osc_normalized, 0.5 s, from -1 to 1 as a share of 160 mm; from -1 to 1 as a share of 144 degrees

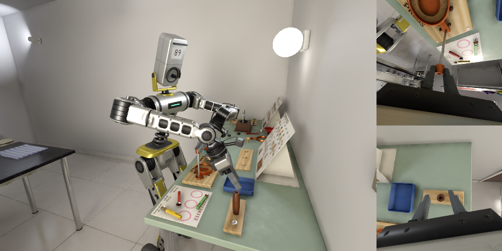R 589 -237 945, 43 26 -86, 50 -86 0, 45. L 344 -114 974, -33 -58 -74, 87 -50 0, 21. Base. Camera 819 -798 1314, -59 76 -26, 80 60 -5

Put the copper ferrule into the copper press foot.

[0.000, 0.000, 0.000, 0.000, 0.000, 0.000, 0.18, -0.001, -0.001, -0.351, 0.000, 0.000, 0.000, 1.00, 0.000, 0.000, 0.000]
